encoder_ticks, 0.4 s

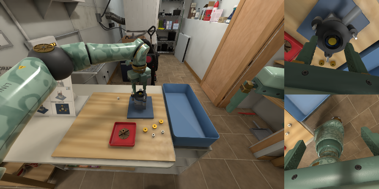R joints 138 62 -100 122 -106 124 -143, 382 -267 284, 0 0 -100, -32 -95 0, 110. L joints 113 15 -104 67 -108 103 57, 598 98 162, 1 1 -100, 64 -77 0, 54. Torso joints 270. Camera 178 13 493, 75 12 -65, 16 -99 0
3616,2750,911,3441,844,3463,420,110,3332,2222,865,2810,824,3219,2701,54,270

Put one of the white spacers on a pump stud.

3616,2751,911,3441,844,3463,420,110,3362,2308,831,2757,836,3246,2545,54,270
